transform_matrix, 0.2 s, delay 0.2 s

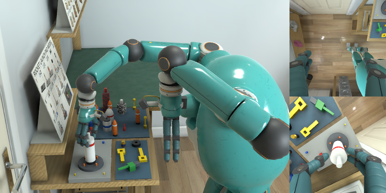R 536 16 136, 1 2 -100, 45 90 2, 45, tips 0 -31 145, 12 30 146, -12 31 147. L 259 391 368, 0 0 -100, 0 -100 0, 126, tips 0 75 145, 12 -74 147, -12 -74 147. Base. Camera 338 1277 941, -1 -90 -44, -100 1 0
right matrix: -0.895 0.446 0.011 0.536 0.446 0.895 0.015 0.016 -0.003 0.019 -1.000 0.136; gripper: 0.045; thumb: 0.000 -0.031 0.145; index: 0.012 0.030 0.146; middle: -0.012 0.031 0.147
left matrix: 1.000 0.001 0.001 0.259 0.001 -1.000 0.003 0.391 0.001 -0.003 -1.000 0.368; gripper: 0.126; thumb: 0.000 0.075 0.145; index: 0.012 -0.074 0.147; middle: -0.012 -0.074 0.147
base: 0.000 0.000 0.000

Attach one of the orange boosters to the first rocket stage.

right matrix: -0.895 0.445 0.010 0.536 0.446 0.895 0.014 0.016 -0.002 0.017 -1.000 0.156; gripper: 0.040; thumb: 0.000 -0.028 0.145; index: 0.012 0.029 0.146; middle: -0.012 0.029 0.147
left matrix: 1.000 0.001 0.001 0.259 0.001 -1.000 0.003 0.391 0.001 -0.003 -1.000 0.369
